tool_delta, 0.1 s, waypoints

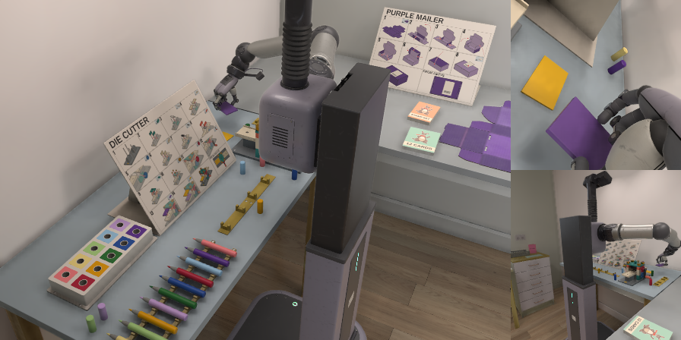R -100 939 1655, 0 100 0, -79 0 -62, 27, tips 14 12 91, 13 66 92, 5 37 54, -8 36 48. Base. Camera 1007, 0 59 81, 100 0 0

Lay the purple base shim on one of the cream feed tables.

R500499448500500501485t500506499i501493498m500500499r500501499 B500500500
